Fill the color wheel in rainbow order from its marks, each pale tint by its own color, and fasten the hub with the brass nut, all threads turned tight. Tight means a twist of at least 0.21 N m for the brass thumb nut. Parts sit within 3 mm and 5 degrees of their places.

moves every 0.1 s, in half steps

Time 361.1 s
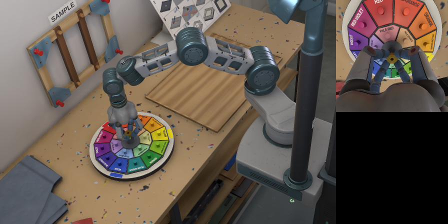C546 R419829538500600500596500472024t500478657i522500657m500521657r479500656e487742547

hold
hold
R500506500
R500510500
R500512500
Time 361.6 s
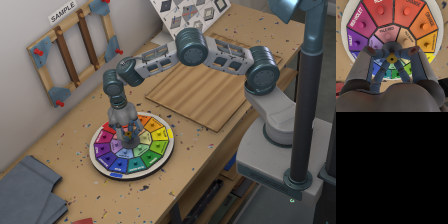C546 R419831538500600500596500472024t500478657i522500657m500521657r479500656e487743547

R502510501
R502508501
R500504500
hold
hold
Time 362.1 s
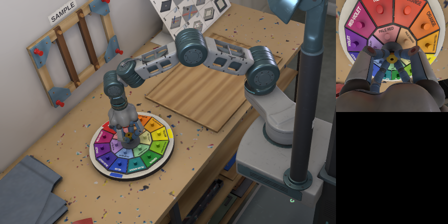C546 R419832538500600500596500472024t500478657i522500657m500521657r479500656e487743547

hold
R500502500
R500504500
R500506500
R500504500500504500500
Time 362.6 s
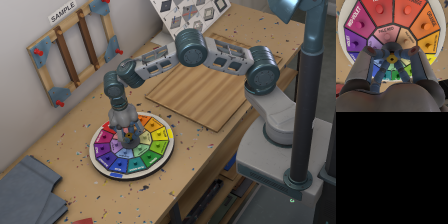C546 R419833538500600500596500472024t500479657i522500657m500521657r479500656e487744547

R500504500500528500500e502506501
R500504500500556500500
R500504500500584500500
R500504500500604500500
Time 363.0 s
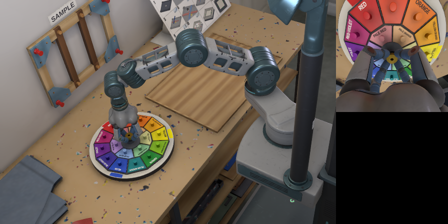C546 R419833538500600500580500440023t500479657i522500657m500521657r479500656e487744546

R500504500501614498500e500500500
R500504500501616498500
R500504500500616500500
R500504500500616500500
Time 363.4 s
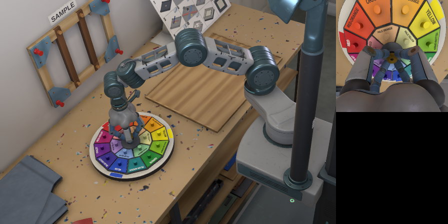C546 R419833538500600500510500400023t500479657i522500657m500521657r479500656e487743546

R500504500500616500500e498502499
R500504500501616498500
R500504500500616500500
R500504500500616500500
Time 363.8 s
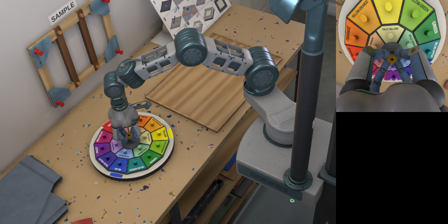C546 R419833538500600500441500420023t500479657i522500657m500521657r479500656e486742546

R500504500500616500500e500502500
R500504500500616500500
R500504500500616500500
R500504500498616499500
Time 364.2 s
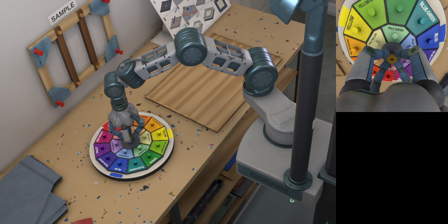C546 R419833538500600501400500501023t500479657i521500657m500521657r479500656e486742546

R500504500498616499500
R500504500500616500500e500498500
R500504500500616500500
R500504500500616500500
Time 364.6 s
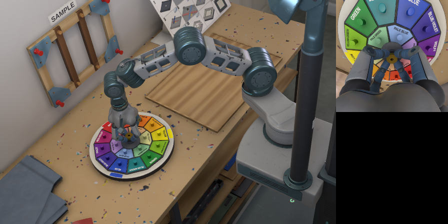C546 R419833538500600500434500575023t500479657i521500656m500521657r479500656e486741546

R500504500500616500500
R500504500500616500500e498500499
R498504499500616500500
R498504499500616500500
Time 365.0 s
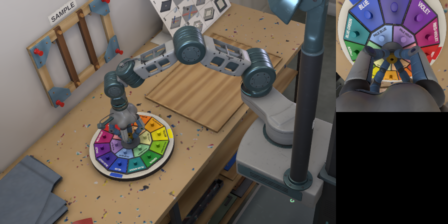C546 R419833538500600500501500600023t500479657i521500656m500521657r479500656e485740545

R498504499500616500500
R500504500500614500500e502498501
R500504500500602500500
R498504499500584500500
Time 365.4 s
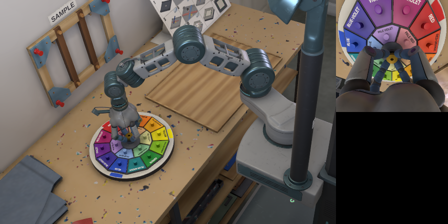C546 R419833538500600500579500562023t500479657i521500656m500521657r479500656e485739545

R498504499500550500500
hold
R500504500500504500500
hold
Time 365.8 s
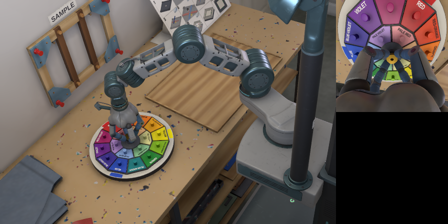C546 R419833538500600500590500543023t500479657i521500656m500521657r479500656e485739545

hold
R500502500t500503498i496500498m500495498r504500498
R498500499501496498500t500501500i499500500m500501500r501500500
R498500499501472498500t500498500i502500500m500502500r498500500
R500500500500444500500t500496500i504500500m500504500r496500500
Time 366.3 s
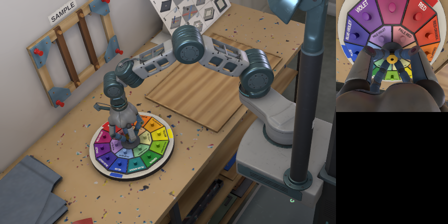C546 R419833538501600500587500550026t500478657i523500657m500523657r478500657e485739545

R500500500499416502500t500495500i504500500m500503500r496500500
R499500502500396500500t500497500e505508504
R500500500500386500500t500498500m500502500
R500500500500386500500i501500500m500502500r498500500
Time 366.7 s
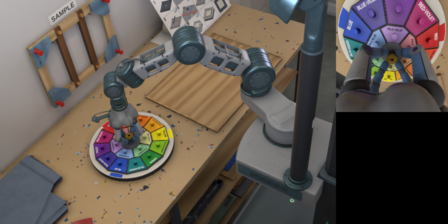C546 R419833538500600500534500594034t500473657i526500657m500526657r474500657e485740545

R500500500500386500500t500499500i501500500
R500500500500384500500i501500500
R502500501500384500500i501500500m500501500e503512503
R502500501500386500500t500499500r499500500
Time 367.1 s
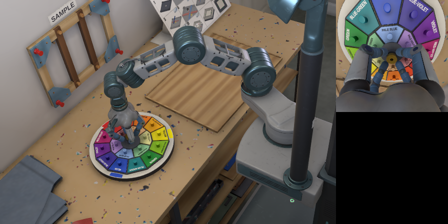C546 R419833538500600500452500588036t500473657i527500657m500528657r473500657e486741546

R500500500498386499500
R498500499498386499500
R500500500500386500500
R500500500500386500500
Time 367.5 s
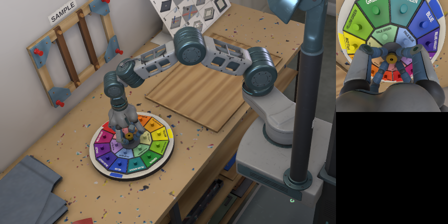C546 R419833538500600500403500524038t500472657i528500657m500528657r472500657e486741546

R500500500500384500500
R500500500500384500500e504506501
R500500500500386500500
R500500500500386500500
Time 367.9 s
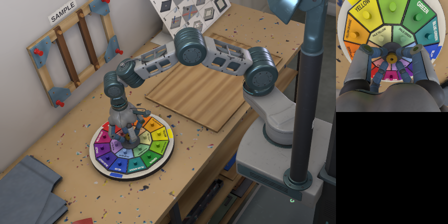C546 R419833538500600500418500443038t500472657i528500657m500528657r472500657e486742546

R500500500500386500500
R500500500500386500500e504506501
R502500501500386500500
R500500500500386500500
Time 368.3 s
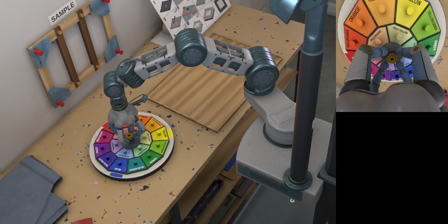C546 R419833538500600500477500403038t500472657i528500657m500528657r472500657e486743546

R500500500500384500500
R500500500499384502500
R500500500499386502500e508506502
R500500500500388500500
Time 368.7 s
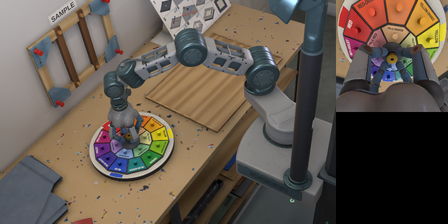C546 R419833538500600500557500418038t500472657i528500657m500528657r472500657e487744547

R500500500500400500500
R500500500500418500500
R502500501500452500500
R500500500500482500500
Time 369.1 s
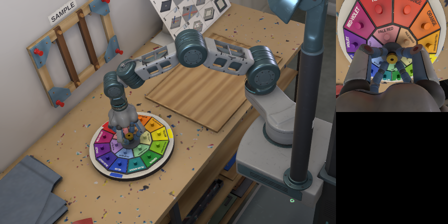C546 R419833538500600500596500473038t500472657i528500657m500528657r472500657e487744547

hold
hold
hold
Rt500504500i496500500m500496500r504500500
hold
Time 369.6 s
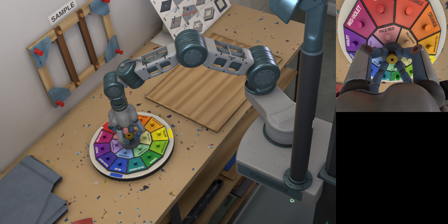C546 R419833538500600500597500474034t500474657i526500657m500527657r473500657e487744547

Ri496500500m500496500
Ri499500500m500499500
Rt500502499i496500498m500496498r504500498
Rt500502500i498500500m500498500r502500500
Rt500501500i497500499m500497499r502500499
Rt500503499i493500497m500493497r506500498
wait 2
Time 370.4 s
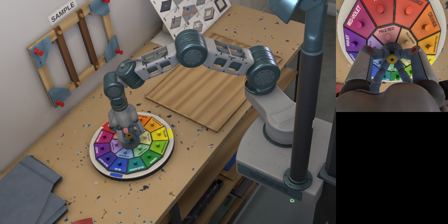C546 R419833538500600500597500474025t500478656i522500656m500522656r478500656e487744547

R500500500
R500502500
R500502500500514500500
R500502500500542500500
R500502500500572500500e504502501
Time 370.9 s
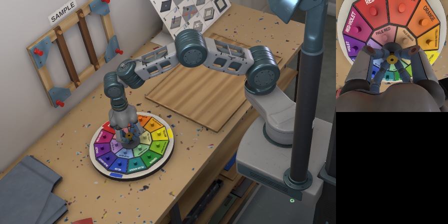C546 R419833538500600500589500455025t500478656i522500656m500522656r479500656e487744547

R500502500500594500500t500502499i494500498m500494498r505500498
R500502500500608500500t500503499i492500497m500492497r507500497
R500502500500614500500t500504498i491500496m500491496r508500496
R500502500500614500500e498498499
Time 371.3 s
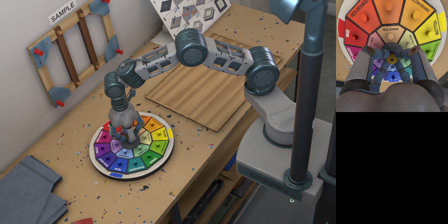C546 R419833538500600500531500405024t500478656i522500656m500521656r479500656e487743547

R500502500501614498500
R500502500501616498500i491500496
R500502500500616500500e500500500
R500502500500614500500
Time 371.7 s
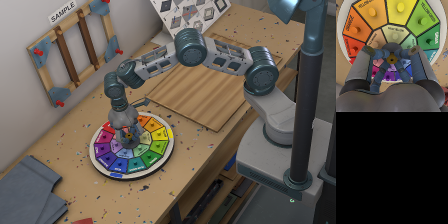C546 R419833538500600500450500413024t500478656i521500656m500521656r479500655e486743546

R500502500500614500500r508500497
R500502500500614500500
R500500500500614500500e500498500
R500502500500614500500
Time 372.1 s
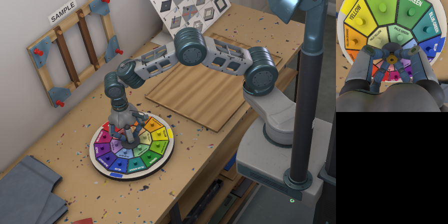C546 R419834538500600500402500479024t500478656i521500656m500521656r479500656e486742546

R500502500500614500500
R500502500500614500500
R500502500500614500500e498502499
R500502500500616500500
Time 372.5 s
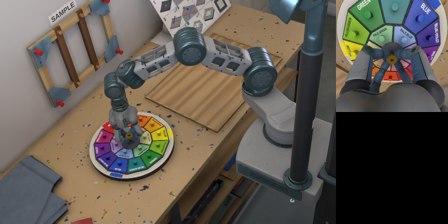C546 R419834538500600500419500558024t500478656i521500656m500521656r479500656e486741546

R500502500500616500500
R500502500500614500500
R500502500500614500500
R500502500500614500500e497504501
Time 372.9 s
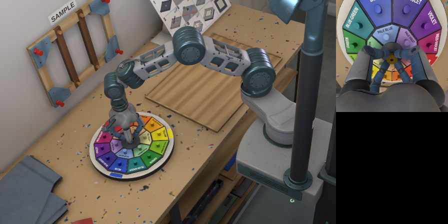C546 R419834538500600500478500598024t500478656i521500656m500521656r479500656e485740545

R500502500500614500500
R500502500499614502500
R498502499500614500500
R500500500500608500500
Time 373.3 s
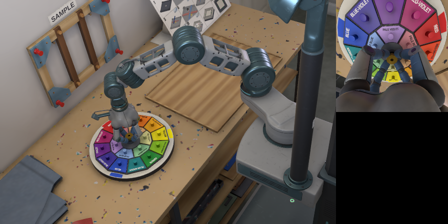C546 R419834538501600500566500575024t500478656i521500656m500521656r479500656e485740545

R500502500500594500500
R500502500500566500500r509500496
R500500500500532500500
hold
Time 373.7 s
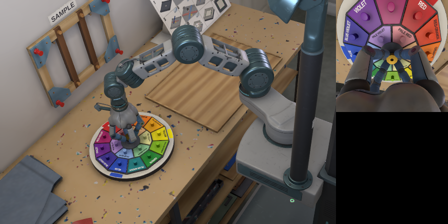C546 R419834538500600500590500544024t500478656i521500656m500521656r479500656e485739545

hold
R500498500t500502499i495500498m500495498r505500498
R500496500500494500500t500501499i498500499m500498499r502500499
R498496499500472500500t500499500i501500500m500501500r499500500e504504501
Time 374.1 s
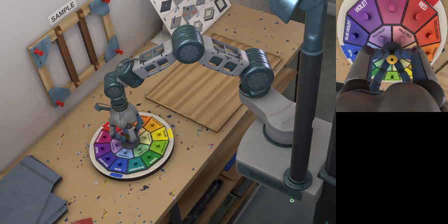C546 R419834538500600500589500546025t500478656i522500656m500522656r478500656e485739545

R498498499500444500500t500498500i502500500m500503500r497500500
R500498500500416500500t500498500i502500500r498500500
R500500500500396500500
R500500500500386500500e506506502
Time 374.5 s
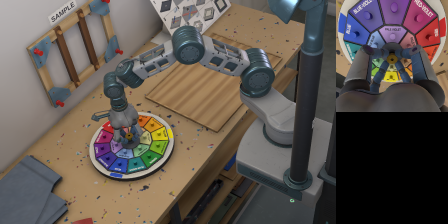C546 R419833538500600500551500586030t500476656i524500656m500525656r476500656e485740545

R500500500500384500500t500499500i501500500m500501500r499500500
R500500500500386500500t500498501i503500501m500502501r497500501
R500500500498386499500t500497502m500503501r497500501
R500500500498386499500e503510505
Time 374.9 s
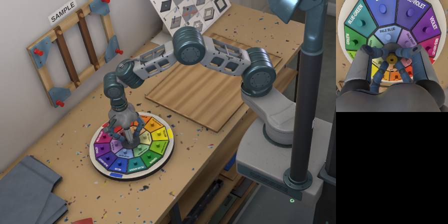C546 R419833538500600500460500592034t500473657i527500657m500526657r474500657e485740545

R501500503500386500500t500498501r498500501
R502500501500384500500i501500500
R501500498500384500500i501500500m500501500
R500500500500386500500
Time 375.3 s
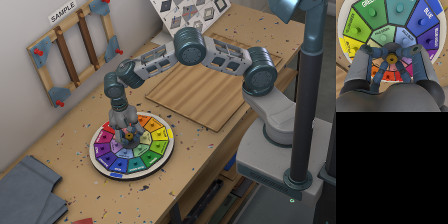C546 R419833538500600500405500531037t500472658i528500657m500528657r472500657e486742546

R500500500500386500500i501500500
R500500500500386500500e499512502
R500500500500386500500
R499500502500386500500
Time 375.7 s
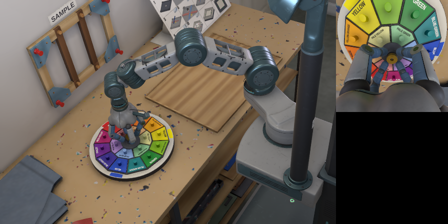C546 R419833538500600500413500451037t500472658i528500657m500528657r472500658e486743546

R498500499500384500500
R500500500500386500500
R502500501500386500500
R500498500500386500500e504506501
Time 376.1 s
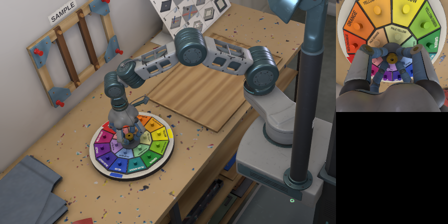C546 R419833538500600500479500402037t500472658i528500657m500528657r472500658e486743546

R498500499500384500500
R500500500500386500500
R500500500500386500500
R500500500500386500500e502506501
